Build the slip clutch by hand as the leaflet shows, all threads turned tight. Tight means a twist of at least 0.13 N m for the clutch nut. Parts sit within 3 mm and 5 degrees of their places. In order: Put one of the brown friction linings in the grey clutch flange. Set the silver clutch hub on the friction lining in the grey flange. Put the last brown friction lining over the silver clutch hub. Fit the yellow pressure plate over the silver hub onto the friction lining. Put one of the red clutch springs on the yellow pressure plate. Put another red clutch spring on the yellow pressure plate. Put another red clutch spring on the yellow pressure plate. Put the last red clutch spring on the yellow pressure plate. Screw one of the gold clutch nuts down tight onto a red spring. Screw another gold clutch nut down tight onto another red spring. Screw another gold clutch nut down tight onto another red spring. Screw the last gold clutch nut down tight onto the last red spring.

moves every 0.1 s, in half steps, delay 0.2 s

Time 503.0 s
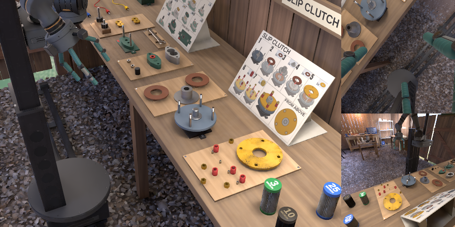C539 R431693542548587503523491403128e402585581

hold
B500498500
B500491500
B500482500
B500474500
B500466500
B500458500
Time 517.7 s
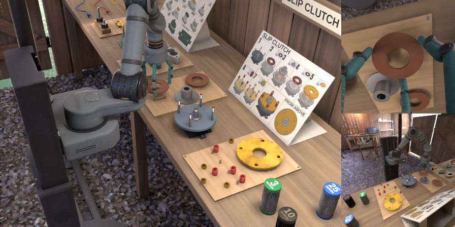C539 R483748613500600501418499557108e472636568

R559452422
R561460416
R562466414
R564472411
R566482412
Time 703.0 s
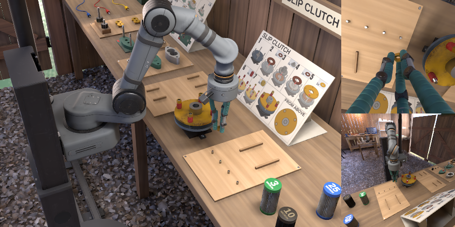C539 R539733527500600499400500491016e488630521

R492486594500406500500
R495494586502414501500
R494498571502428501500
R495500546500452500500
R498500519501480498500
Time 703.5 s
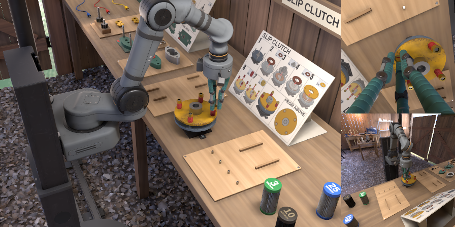C539 R537730552500600499443499418016e488630530

R500500503
hold
hold
R500506500500488500500
R498512499499474502500
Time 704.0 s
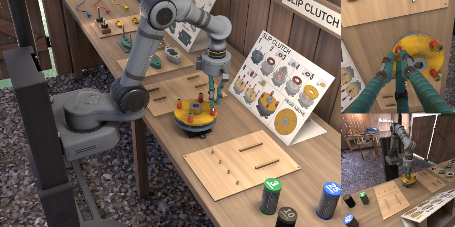C539 R537730553500600500447500415016e488630531

R498514499500470500500
R500514500500472500500
R498514499500484500500
R500514500
R500510500
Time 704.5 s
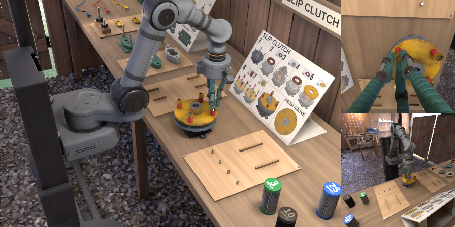C539 R537734553500600500466500406016e490631531

hold
R500506500500500500500
hold
R500506500500508500500
R500506500500546500500
R500506500500588500500
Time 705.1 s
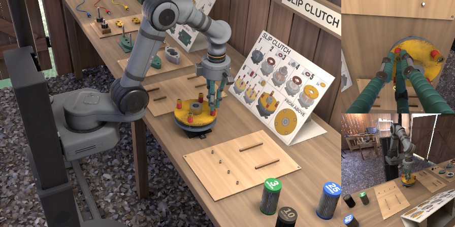C539 R537734553500600500465500406016e490631531

R500506500502608501500
R500506500502612501500
R500506500502614501500
R500506500502614501500
R500506500502614501500
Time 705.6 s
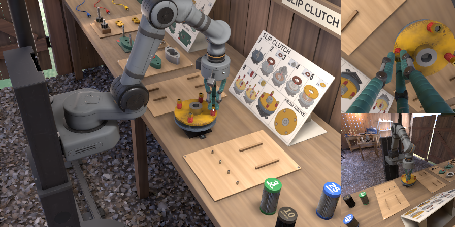C539 R537734553501600500402501483016e489631534

R501506498502614501500
R501506498502614501500
R501506498502612501500
R501506498502612501500
R501506498502614501500
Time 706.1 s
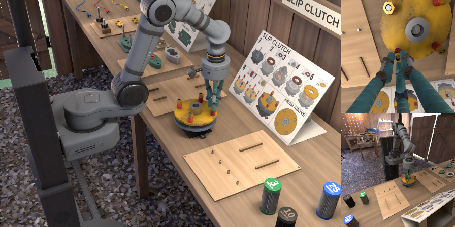C539 R537734553500600500435500576016e488630537

R501506498502614501500
R501506498502614501500
R501506498502614501500
R501506498500614500500
R501506498500614500500
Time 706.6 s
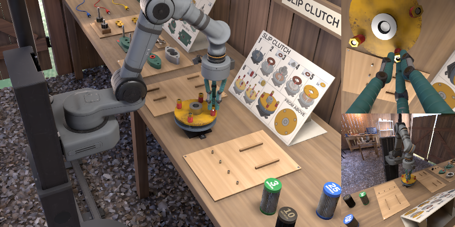C539 R537735553500600500534500594016e487630540

R501506498500614500500
R501506498502612501500
R501506498502612501500
R501506498500614500500
R501506498500614500500
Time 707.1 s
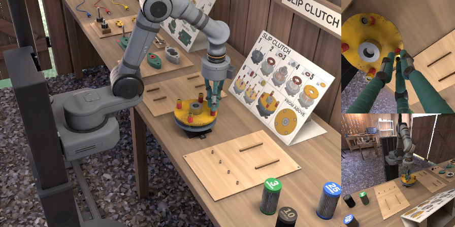C539 R536735553500600500596500529016e486630544

R501506498500612500500
R501506498502614501500
R501506498502614501500
R501506498500606500500
R501506498499566502500
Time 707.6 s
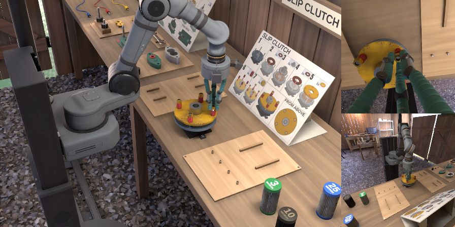C539 R536735553500600500565500424016e485631548

hold
R501506498500506500500
hold
hold
R501506498500476500510
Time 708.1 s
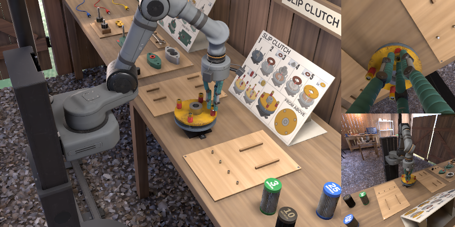C539 R536735553500600500549500413016e485631549

R501506498500448500509
R501504498500420500500
R500500500498400499500
R500500500498392499500
R500500500500388500500
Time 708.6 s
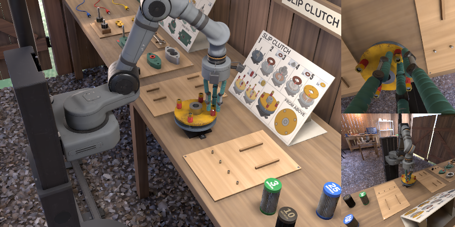C539 R537735553500600500588500452025e486631547

R500500500500388500500
R500500500500390500500
R500500500498390499500
R500500500498388499500
R500500500500390500500
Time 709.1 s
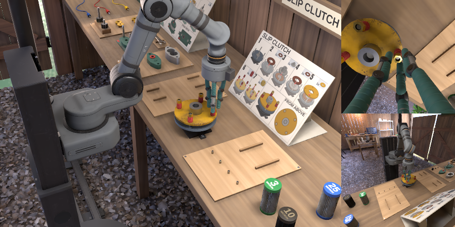C539 R537735553500600499580500561025e487630544

R500500500500388500500
R500500500500388500500
R500500500499390502500
R500500500499390502500
R500500500500388500500
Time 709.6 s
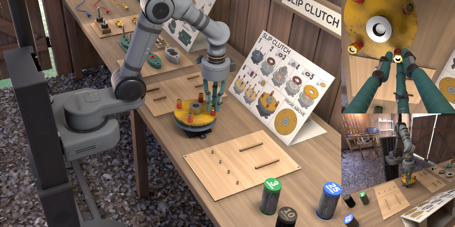C539 R537735553500600499488501599025e488630541

R500500500500388500500
R500500500500388500500
R500500500500388500500
R500500500500390500500
R500500500500390500500
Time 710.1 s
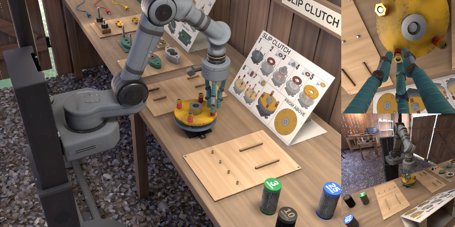C539 R537735553500600500408500539025e489630537

R500500500500390500500
R500500500500390500500
R500500500498388499500
R500500500498390499500
R500500500500396500500
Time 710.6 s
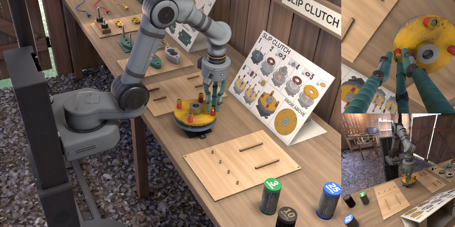C539 R537735553500600499420500440025e490631534

R500500500500434500500
hold
R500500500500498500500
hold
hold
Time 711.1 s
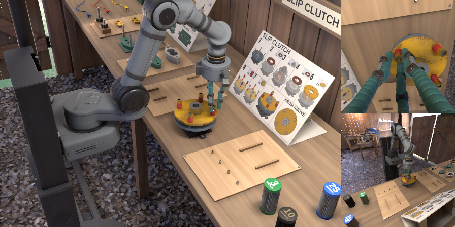C539 R537735553500600500449500414025e490631532

R500502500500524500487
R499500502500552500500
R499500502502580501500
R500500500502600501500
R500500500500608500500
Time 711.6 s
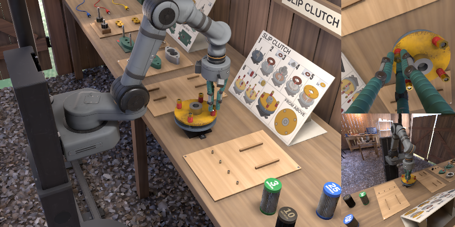C539 R537735553500600500417500445017e490631533

R500500500500612500500
R500500500500614500500
R501500498502612501500
R501500498502610501500
R501500498500610500500
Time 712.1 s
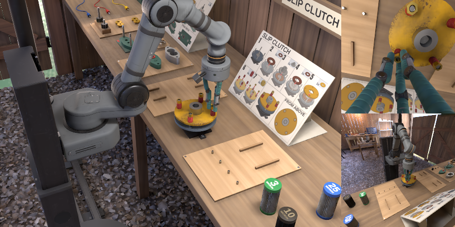C539 R537735553500600500406500535017e489630536

R501500498500612500500
R501500498500610500500
R501498498500610500500
R501498498500612500500
R501498498500612500500
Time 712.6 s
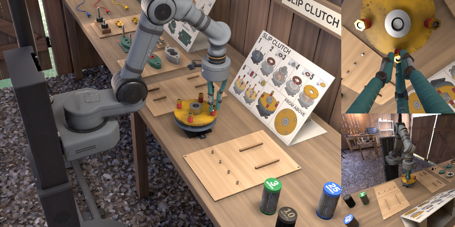C539 R537736553499600500483500598016e488630540

R501498498501610498500
R501498498501612498500
R501498498500610500500
R501498498500610500500
R501498498500610500500
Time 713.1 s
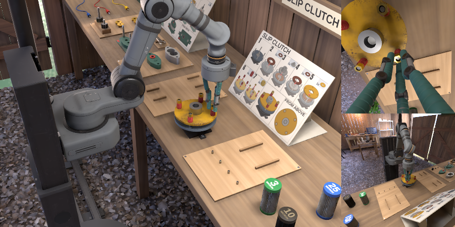C539 R536736553499600500583500556016e487630543

R501498498500612500500
R501498498500610500500
R501498498500610500500
R501498498500612500500
R501498498500612500500
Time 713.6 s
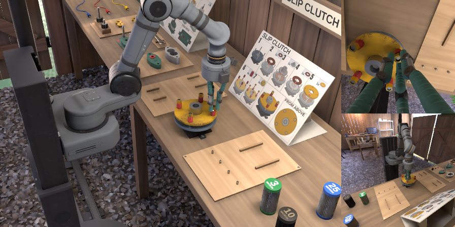C539 R536736553499600500594501466016e486631547

R501498498500602500500
R501498498500564500500
hold
hold
hold
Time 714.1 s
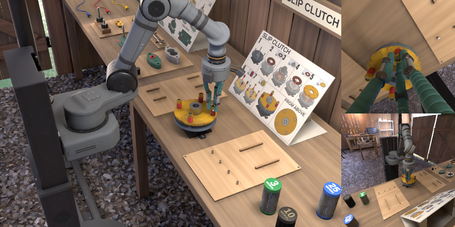C539 R536736553499600500549500413016e486632549

R501498498498476499510
R501498498498448499508
R500498500500418500500
R499500502500398500500
R499500502500390500500e504494481
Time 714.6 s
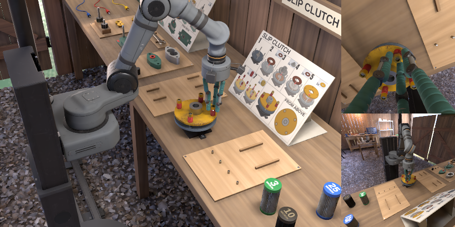C539 R537735553500600499576500435025e486631548

R499500502500390500500
R501500498500390500500
R500500500500390500500
R499500502500390500500
R500500500500390500500
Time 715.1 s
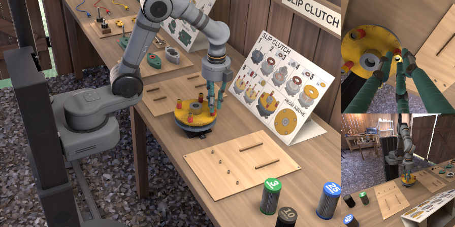C539 R537735553500600500591500542025e487630544

R500500500500388500500
R500502500499388502500
R500500500499388502500
R500500500500390500500
R500500500500390500500
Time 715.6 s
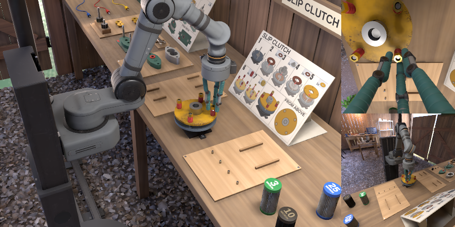C539 R537735553500600499519501598025e488630541

R498500499500390500500
R500500500500390500500
R500500500500388500500
R500500500500388500500
R500500500500388500500
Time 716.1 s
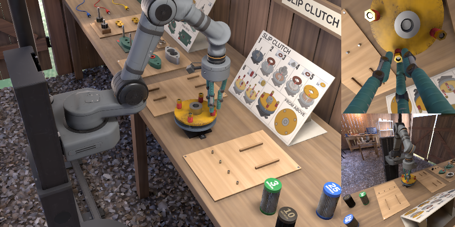C539 R537735553500600500418500557025e489630537

R500500500500390500500
R500500500500390500500
R500500500500390500500
R500500500498390499500
R500500500498388499500
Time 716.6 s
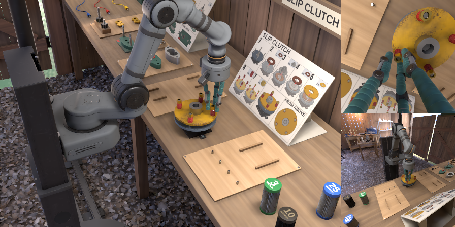C539 R537735553500600500405500468025e490631534

R500500500500396500500
R500500500500436500500
R500500500500478500500
hold
hold
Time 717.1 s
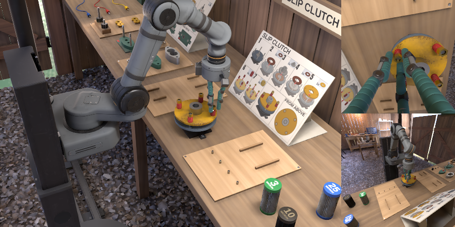C539 R537735553500600500449500414025e490631532

R500500500500524500488
R500500500500552500500
R500500500502580501500
R500500500502600501500
R500500500500610500500
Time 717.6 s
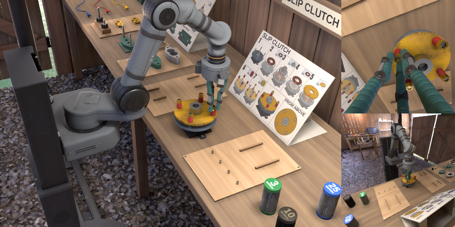C539 R537735553500600500417500445018e490631533

R500500500500612500500
R500500500500610500500
R501500498502610501495
R501500498502612501500
R501500498500610500500
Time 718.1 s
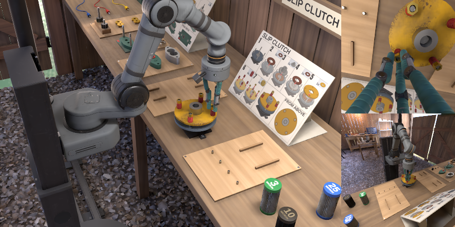C539 R537735553500600500406500535017e489630536

R501500498500612500500
R501498498500612500500
R501498498500610500500
R501498498500610500500
R501498498500612500500
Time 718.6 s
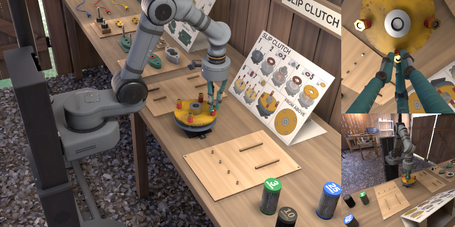C539 R537736553500600500483500599016e488630539

R501498498501610498500
R501498498501612498500
R501498498500610500500
R501498498500610500500
R501498498500610500500
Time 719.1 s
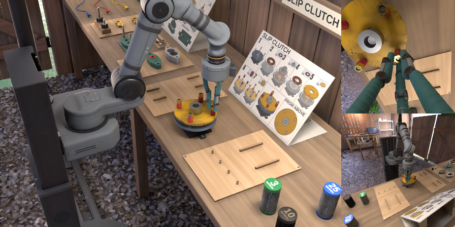C539 R536736553500600500577500564016e487630543

R501498498500610500500
R501498498500610500500
R501498498500610500500
R501498498500612500500
R501498498500612500500
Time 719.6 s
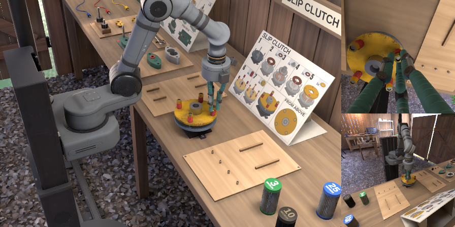C539 R536736553499600500590501456016e486631547

R501498498500602500500
R501498498500564500500
hold
hold
R501498498500500500500
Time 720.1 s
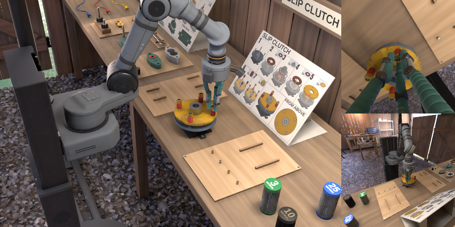C539 R536736553499600500549500413016e486632549

hold
R501498498498496499510
R501498498498474499508
R501498498500448500500
R500500500500420500500
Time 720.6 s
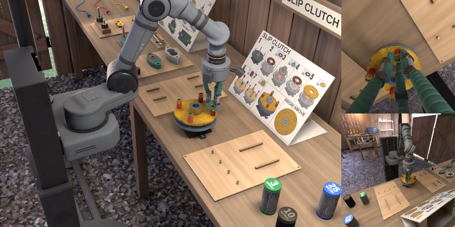C539 R537735553500600499560499420025e486631549

R499500502500400500500
R499500502500392500500
R499500502500390500500
R500500500500388500500
R500500500500388500500
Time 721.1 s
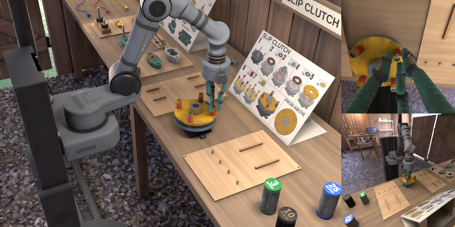C539 R537735553500600500600500491025e486631546

R500500500500388500500
R500500500500388500500
R500500500500388500500
R500500500498388499500
R500500500498390499500
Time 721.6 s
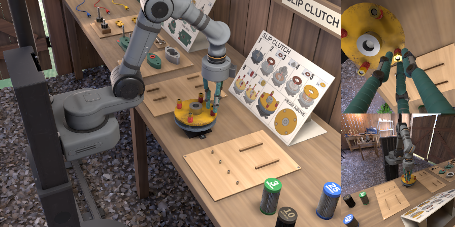C539 R537735553500600500548500588025e487630542

R499500502500390500500
R498500499499390502500
R498500499499390502500
R500500500500390500500
R502500501500388500500
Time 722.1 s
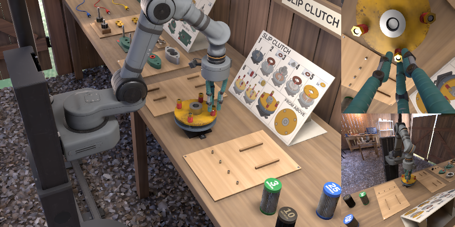C539 R537735553500600499458501591025e488630539

R500500500500390500500
R500500500500388500500
R500500500500388500500
R500500500500388500500
R500500500500390500500
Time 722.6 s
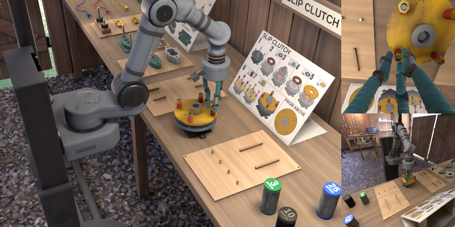C539 R537735553500600500400500508025e489630535

R500500500498390499500
R500500500498390499500
R500500500500396500500
R500500500500434500500
hold
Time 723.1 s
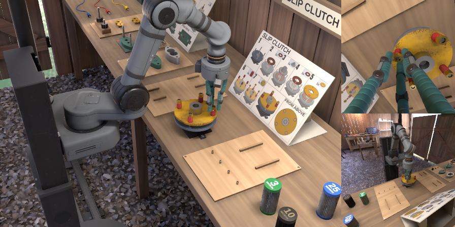C539 R537735553500600500441500419025e490631532

hold
hold
R500500500500524500488
R500500500502552501500
R500500500502580501500
